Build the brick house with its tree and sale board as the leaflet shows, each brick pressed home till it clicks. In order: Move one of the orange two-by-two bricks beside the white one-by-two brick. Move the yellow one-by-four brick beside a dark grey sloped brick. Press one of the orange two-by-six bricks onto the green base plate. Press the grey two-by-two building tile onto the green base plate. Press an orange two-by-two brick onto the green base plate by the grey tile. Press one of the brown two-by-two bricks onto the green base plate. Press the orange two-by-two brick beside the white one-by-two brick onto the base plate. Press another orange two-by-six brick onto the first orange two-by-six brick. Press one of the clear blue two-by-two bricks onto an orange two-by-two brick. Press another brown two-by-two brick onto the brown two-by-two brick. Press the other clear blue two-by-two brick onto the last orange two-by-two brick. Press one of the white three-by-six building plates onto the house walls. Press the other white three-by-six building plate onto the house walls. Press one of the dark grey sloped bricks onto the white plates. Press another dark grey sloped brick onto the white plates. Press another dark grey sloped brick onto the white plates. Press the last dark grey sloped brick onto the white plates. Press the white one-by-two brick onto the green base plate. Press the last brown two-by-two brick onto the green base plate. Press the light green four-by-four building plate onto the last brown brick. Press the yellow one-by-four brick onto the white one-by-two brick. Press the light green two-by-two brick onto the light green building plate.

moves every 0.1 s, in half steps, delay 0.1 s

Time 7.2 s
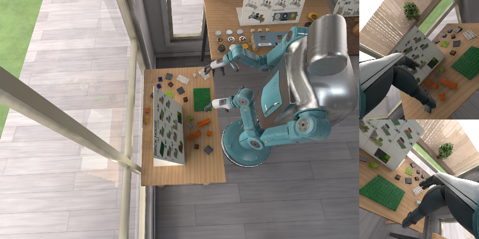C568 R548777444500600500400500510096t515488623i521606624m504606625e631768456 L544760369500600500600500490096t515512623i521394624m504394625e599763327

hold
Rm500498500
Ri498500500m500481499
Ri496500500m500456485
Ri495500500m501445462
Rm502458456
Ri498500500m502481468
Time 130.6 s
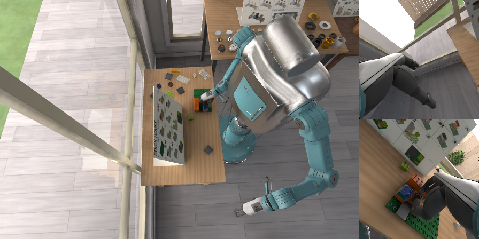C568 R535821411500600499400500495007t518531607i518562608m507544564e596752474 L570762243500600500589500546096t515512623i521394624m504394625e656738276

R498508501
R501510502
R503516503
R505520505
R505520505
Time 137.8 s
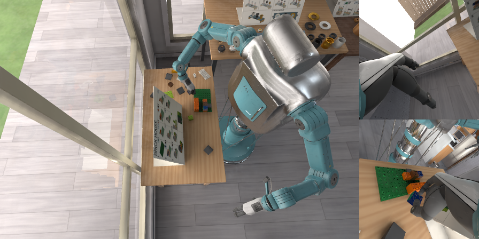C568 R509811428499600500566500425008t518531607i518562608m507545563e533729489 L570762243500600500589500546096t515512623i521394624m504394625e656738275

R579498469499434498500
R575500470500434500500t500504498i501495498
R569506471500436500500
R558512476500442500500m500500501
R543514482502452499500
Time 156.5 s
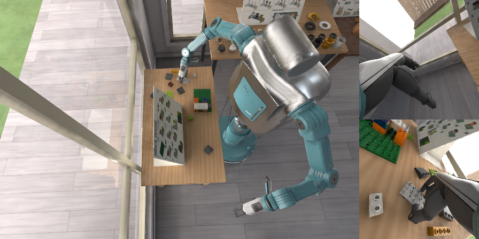C568 R496832469500600500456500410026t516518607i516576607m507543574e550731496 L570762243500600500589500546096t515512623i521394624m504394625e656738276

hold
Rt500505500i500495501
hold
Rt500501500i500499500
R500502500t500504498i500497498m500500499
Rt501507498i501494497m500500497
Rt501508498i501493498
Rm500500497
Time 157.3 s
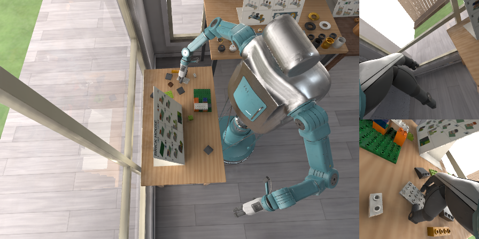C568 R495832469500600500456500410026t516519607i516575607m507543573e550732496 L570762243500600500589500546096t515512623i521394624m504394625e656738276

Rt500506499i500496500m500500497
Rm500500497
Rm500500497
Ri500495499m500500497
Rt501507498i501493498m500500497
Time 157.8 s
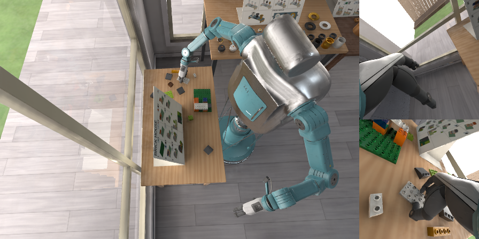C568 R496832469500600500456500410019t517523606i517571607m507543568e550731496 L571762243500600500589500546096t515512623i521394624m504394625e656738276

R500496500m500500497
R500492500
R499488498
R503486495500498500500m500501499e496482509
R510478485500494500500e492470515
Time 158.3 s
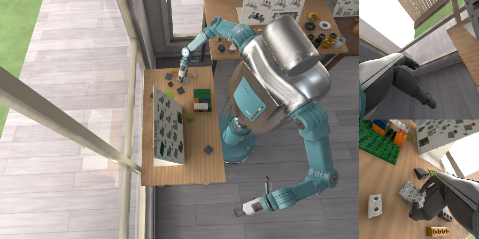C568 R496831468500600500456500410019t517523607i517571607m507543564e550730497 L570762243500600500589500546096t515512623i521394624m504394625e656738276

R520468468500490500500
R534462443498484501500
R546460423498480501500
R555460411500476500500
R559464403500474500500
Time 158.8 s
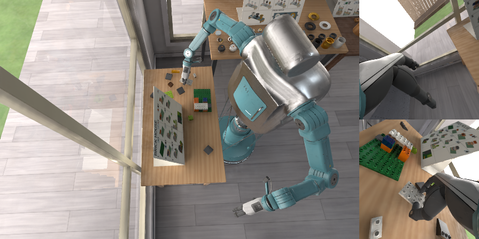C568 R502822457500600500466500406019t517523607i517571607m507544563e548720501 L570762243500600500589500546096t515512623i521394624m504394625e656738276

R555472411499478498500
R547478421498480499500
R544482426498482501500
R544486426500482500500e475508484
R541490429499482498500
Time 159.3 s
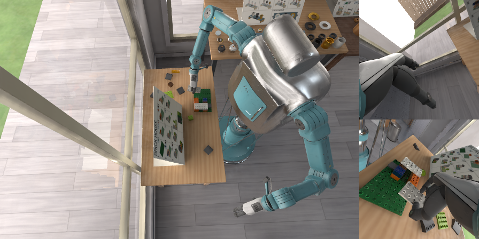C568 R516815435500600500486500401019t517523607i517571607m507544563e539713500 L570762243500600500589500546096t515512623i521394624m504394625e656738276

R540496433499482498500
R537502438500482500500
R528506451500484500500
R517510471500488500500
R509510487
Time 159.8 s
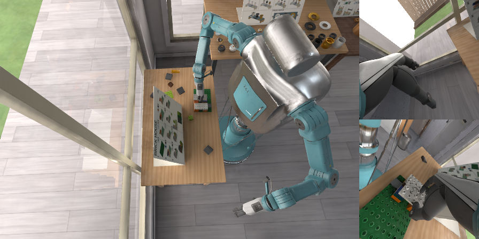C568 R526815419500600500502500400019t517523607i517571607m507544563e538722496 L570762243500600500589500546096t515512623i521394624m504394625e656738276

hold
R500502500500498500500
R500502500
hold
hold
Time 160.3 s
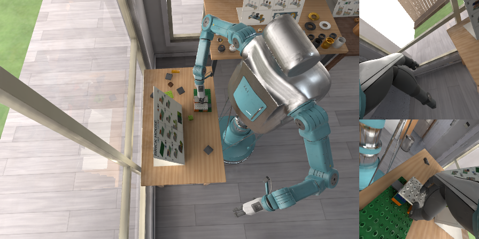C568 R527816417500600500505500400019t517523607i517571607m507544563e539724495 L570762243500600500589500546096t515512623i521394624m504394625e656738276

R501508502500502500500
R499516502
R500518500500502500500
R499512498
R499508498
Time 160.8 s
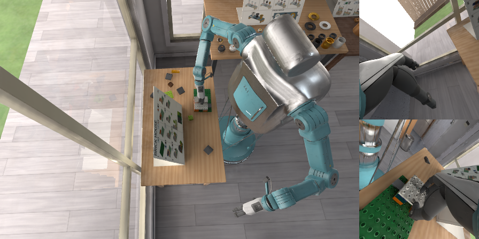C568 R527819417500600500504500400019t517523607i517571607m507544563e539726494 L570762243500600500589500546096t515512623i521394624m504394625e656738276

R497506497
R500510500
R501516504
R502522508
R505526509
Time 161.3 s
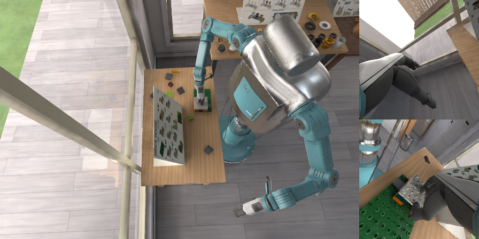C568 R527820416499600500504500400019t517523606i517571606m507544563e539727494 L571762243500600500589500546096t515512623i521394624m504394625e656738276

R505528511
R505532511
hold
R505528511
hold
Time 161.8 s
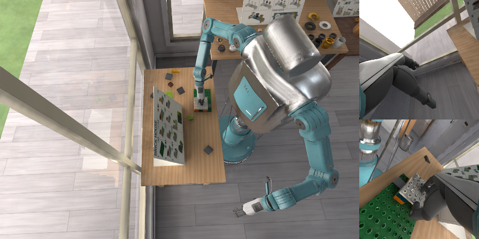C568 R527821417499600499504499400019t517524605i517572605m507544563e539727493 L571762243500600500589500546096t515512623i521394624m504394625e656738276

hold
R503512505
R502498499t500505500i501494500
R499496498t500502500i500498500
Rt500499499i500501499
Rt500498499i500502499
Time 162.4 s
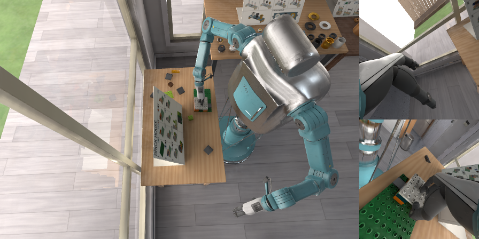C568 R527821417500600500504500400019t517524606i517571606m507544563e539727494 L570762243500600500589500546096t515512623i521394624m504394625e656738276

Rt500498499
hold
Rt500498500i500501501m500499505
R502494499t499497501m500499507
R502490499t499500501i499499502m499500510
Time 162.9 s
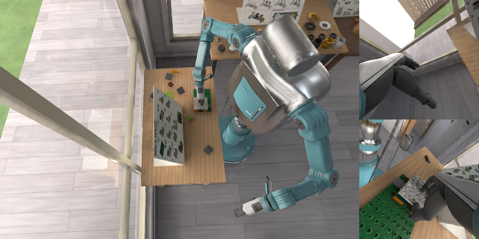C568 R527821417500600500504500400022t517521605i517573606m507544566e539727494 L570762243500600500589500546096t515512623i521394624m504394625e656738276

R500490500t500506501i500493502
Rt501510500i501489501
Rt501511500i501489500m500500501
R499500498t500499500i500500499
Rt500500499i500499498m500500498
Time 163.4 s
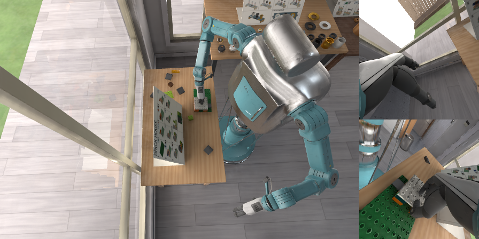C568 R527819417500600500504500400008t517530606i518563608m506544574e539726494 L570762243500600500589500546096t515512623i521394624m504394625e656738276

Rt500497500i500498500m500500501
Rt500502500m500500501
Rt500503501
Rt500504500
hold
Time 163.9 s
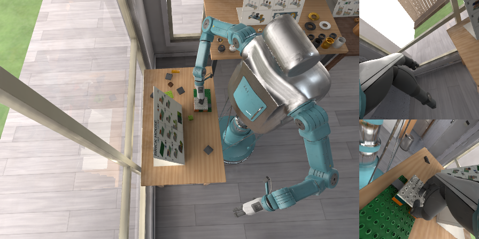C568 R527819416500600500504500400008t517530606i518562608m506543574e539726494 L570762243500600500589500546096t515512623i521394624m504394625e656738276

Rt500501499i500497499m500500499
R500504500t500501500i500499500m501500500
R498508501499498498500t500501499i500497499m500500499
R498510501t500501501i500501501m500500501
R501514502
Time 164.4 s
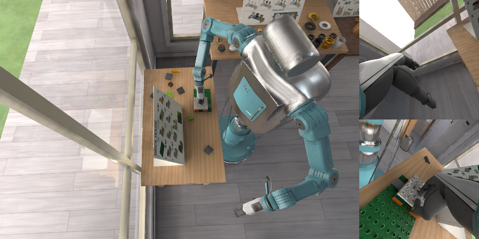C568 R527820416500600500505500400004t517532606i518560607m506543574e539727494 L570762243500600500589500546096t515512623i521394624m504394625e656738276

R503518505
R505522509
R505528511i499503503
R506532513
R508532512t501500501i500501502
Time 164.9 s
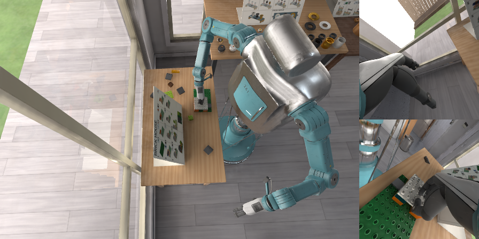C568 R526820416500600498504498400003t517534605i518560605m506543575e539727493 L571762243500600500589500546096t515512623i521394624m504394625e656738276

Rt501502500i500498501m500500498
Rt501505499i500495500m500500497
Rm500500497
R506530513m500500497
Rm500500497
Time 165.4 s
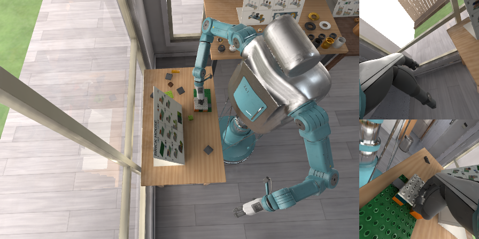C568 R527821416500600498504498400000t518539602i519557602m506543572e539727493 L571762243500600500589500546096t515512623i521394624m504394625e656738276

Rt500499503m500500497
R507522511i499501504
R503508505t499496504i499502505m500499500
R502492499t499492504i499506505m500500502
R501484498t499490505i498508505m500500505
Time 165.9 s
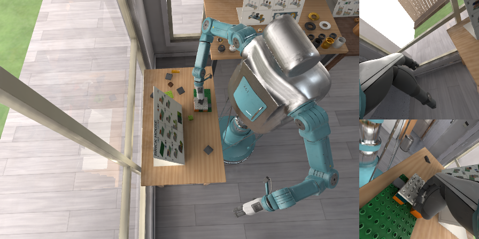C568 R527821416501600499504499400000t518539603i519556604m507543569e539727493 L570762243500600500589500546096t515512623i521394624m504394625e656738276

R498480499501502502500t499494503i499506503
R486476510501512502500t499492503i499508501m500500502
R473474522500524500500t499489500i499511500m500500502
R449482541500540500500t498485501i498515500
R428492557498552501500t498487503i498513504
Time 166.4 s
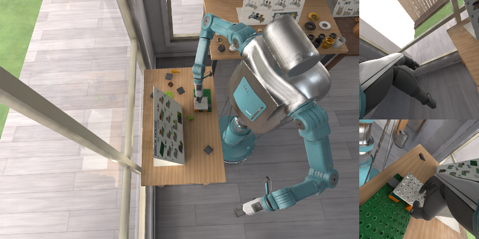C568 R522815419500600500492500400017t517525607i517570608m507543574e539723496 L570762243500600500589500546096t515512623i521394624m504394625e656738276

R412504571500560500500t498491503i498508503
R401514578500564500500t499495502
R400522576500564500500
R408528572501562502500
R423532560501558502500
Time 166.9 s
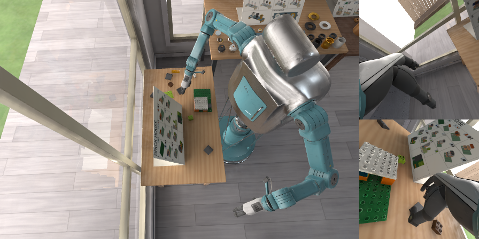C568 R498818438501600499441500419034t515513610i515581611m507543574e543719499 L570762243500600500589500546096t515512623i521394624m504394625e656738276

R444534546502550499500
R466530528502536499500
R483522513501522502500
R495512503501510502500
hold
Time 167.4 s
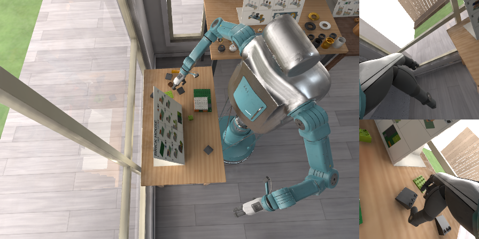C568 R488824447500600499417500444034t515513610i515581611m507543574e552732496 L570762243500600500589500546096t515512623i521394624m504394625e656738276

hold
R506510492
R512520484502500499500
R509524487
R503522495
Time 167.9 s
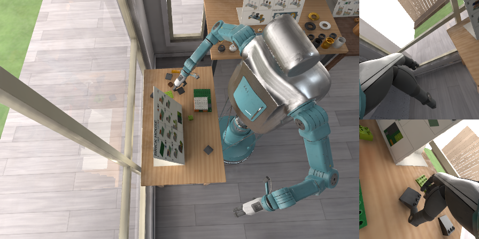C568 R489827445500600500417500444034t515513610i515581611m507543574e555736494 L570762243500600500589500546096t515512623i521394624m504394625e656738276

R500520500
R500518500
R500512500
R500508500t501503497i501497497
Rt501505496i501495496
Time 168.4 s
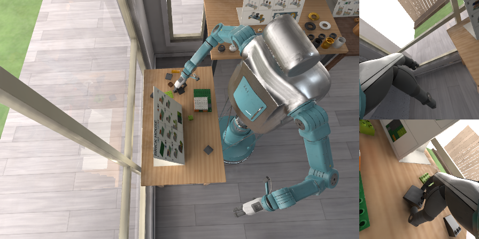C568 R489832445500600500417501444034t515513610i515580611m507543574e554739492 L570762243500600500589500546096t515512623i521394624m504394625e656738276

R500502500i501495497
Rt501504498i501496499
Rt500501500i500498500
Rt500504499i501496499m500500498
Rt500506499i501493498m500500497
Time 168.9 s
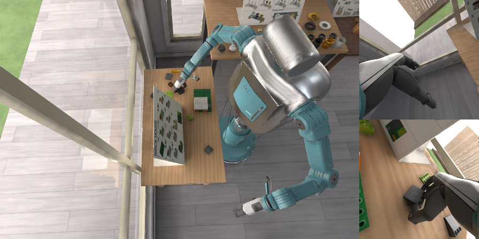C568 R489832445500600500417500444027t516517607i516576608m507543574e554739492 L570762243500600500589500546096t515512623i521394624m504394625e656738276

Rt500507499m500500497
R500500500t500508498i501492498m500500497
R500494500m500500497
R501488498m500500497
R506474492500506500500m500500497
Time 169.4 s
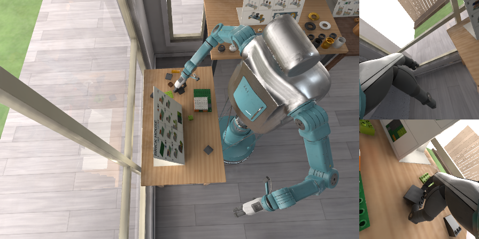C568 R489831445500600500417500444026t516518607i516576607m507543569e554739492 L570762243500600500589500546096t515512623i521394624m504394625e656738276

R512464484500512500500
R525454470500516500500m500500497
R536450457500522500500
R552452440500526500500m500500497
R565458425500528500500
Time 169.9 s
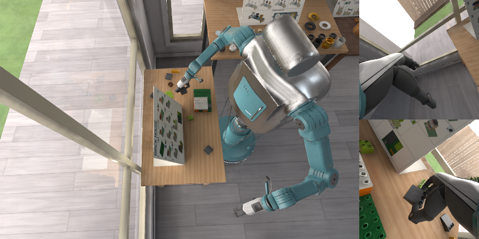C568 R496820437500600500410500456026t516518607i516576607m507543565e567743491 L570762243500600500589500546096t515512623i521394624m504394625e656738276

R572466414501528502500
R576474411501528502500m500501499
R569484417500528500500
R559494428502528499500e567528410
R547506442502524499500e541516437
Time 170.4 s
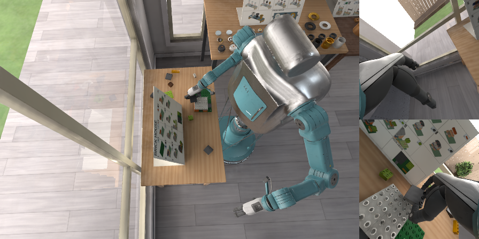C568 R514813416500600500402500481026t516518607i516576607m507544563e592756470 L571762243500600500589500546096t515512623i521394624m504394625e656738276

R536512455500520500500e523510461
R522514473500514500500e509506479
R513514486500508500500e500504492
Re498502499
R501504498
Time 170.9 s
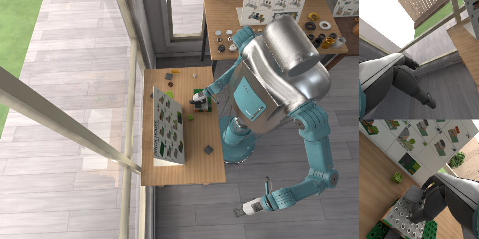C568 R521816407500600500400500495027t516518607i516576607m507544563e598759460 L570762243500600500589500546096t515512623i521394624m504394625e656738276

hold
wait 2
R502504501500502500500e497500503
R502506501500504500500e493500506
R502508499e489500507
R500508500e486500510
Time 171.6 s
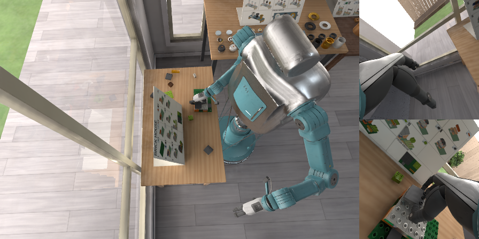C568 R522817407500600500400500497027t516518607i516576607m507544563e597759460 L570762243500600500589500546096t515512623i521394624m504394625e656738275

R501510502e485500512
R501510502e485500512
Re489500507
hold
hold
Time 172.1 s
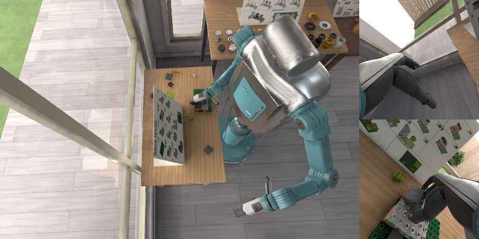C568 R522818407500600500400500497026t516518607i516576607m507544563e594759463 L571762243500600500589500546096t515512623i521394624m504394625e656738276

R498504501
R498502501t501505499i501494499
Rt500502500i500498500
Rt500499500i500501500
Rt499499500
Rt499498500i500502500
hold
R500500500t499498502i499502502
R500498500t500497503i499502503
R500494500
